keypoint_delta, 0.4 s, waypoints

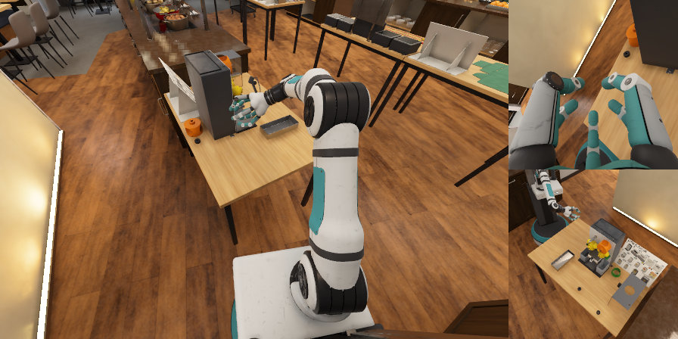R -73 503 700, -85 53 3, 53 84 -10, 54, tips 0 -35 146, 33 -11 147, 20 28 147, -20 28 147, -33 -11 146. Base. Head -9 52. Camera 823, 0 78 62, 100 0 0

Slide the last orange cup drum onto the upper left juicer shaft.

R501500500497496501501504500t500500500i500500500m500500500r500500500l500500500 B507577448
